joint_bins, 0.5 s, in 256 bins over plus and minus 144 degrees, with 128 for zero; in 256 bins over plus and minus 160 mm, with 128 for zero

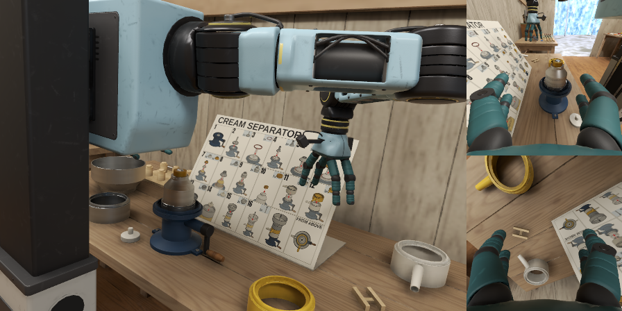R joints 99 68 -107 118 89 -81 -10, 416 -269 233, 0 0 -100, 50 87 0, 112, tips 18 -66 131, 19 66 131, -19 66 131, -19 -66 131. L joints 44 86 -82 97 -9 73 144, 347 258 232, 0 -98 -18, -100 0 0, 108, tips 19 62 131, 19 -62 131, -19 -62 131, -19 62 131. Torso joints 744. Base. Camera -337 -570 473, 77 59 -22, 62 -78 9

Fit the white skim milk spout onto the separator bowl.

128 128 128 129 128 128 128 255 128 128 128 128 128 128 128 128 128 128 128 128 128 128 128 128 128 128 128 246 128 128 128 128 128 128 128 128 128 128 128 128 128 191 63 128
